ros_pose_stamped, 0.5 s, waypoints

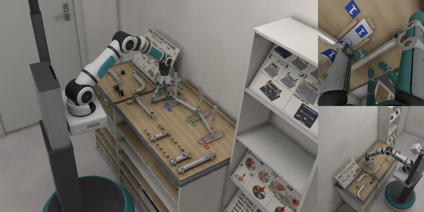R 656 230 62, 0 -1 -100, -11 99 -1, 46, tips 0 -31 147, 111 -36 131, 18 24 147, -19 26 146, -112 -36 129. Base. Camera -228 -1590 1488, 34 72 -60, 91 -42 1
pose: {position: {x: 0.6564, y: 0.2295, z: 0.0620}, orientation: {x: -0.056, y: 0.998, z: -0.005, w: 0.001}}
gripper: {position: 0.0459}
thumb: {thumb_x: 0.0000, thumb_y: -0.0309, thumb_z: 0.1466}
index: {index_x: 0.1109, index_y: -0.0357, index_z: 0.1311}
middle: {middle_x: 0.0178, middle_y: 0.0244, middle_z: 0.1469}
ring: {ring_x: -0.0188, ring_y: 0.0256, ring_z: 0.1464}
little: {little_x: -0.1125, little_y: -0.0364, little_z: 0.1293}
base: {forward: 0.0000, left: 0.0000, turn_left: 0.000}

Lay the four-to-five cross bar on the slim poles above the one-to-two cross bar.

pose: {position: {x: 0.6571, y: 0.2296, z: 0.0389}, orientation: {x: -0.056, y: 0.998, z: -0.004, w: 0.002}}
gripper: {position: 0.0282}
thumb: {thumb_x: 0.0000, thumb_y: -0.0216, thumb_z: 0.1466}
index: {index_x: 0.1130, index_y: -0.0371, index_z: 0.1288}
middle: {middle_x: 0.0114, middle_y: 0.0156, middle_z: 0.1470}
ring: {ring_x: -0.0136, ring_y: 0.0184, ring_z: 0.1465}
little: {little_x: -0.1123, little_y: -0.0370, little_z: 0.1292}
base: {forward: 0.0001, left: 0.0000, turn_left: 0.000}
